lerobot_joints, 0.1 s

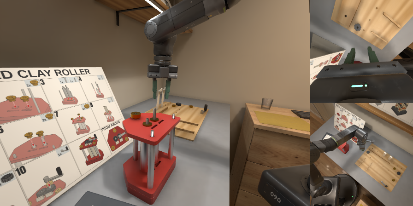R joints 40 36 75 0 69 52, 424 -389 162, 0 1 -100, -100 4 0, 38. Torso joints 424. Base. Camera 561 150 291, -20 -94 -28, -98 19 4
{"j1.pos": 40.0, "j2.pos": 35.7, "j3.pos": 75.2, "j4.pos": 0.5, "j5.pos": 69.2, "j6.pos": 52.1, "grip.pos": 35, "t1.pos": 423.6, "forward.pos": 0.0, "left.pos": 0.0, "turn_left.pos": 0.0}

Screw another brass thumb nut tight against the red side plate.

{"j1.pos": 46.4, "j2.pos": 38.9, "j3.pos": 72.1, "j4.pos": 0.0, "j5.pos": 68.8, "j6.pos": 36.9, "grip.pos": 35, "t1.pos": 423.6, "forward.pos": 0.0, "left.pos": 0.1, "turn_left.pos": 0.0}
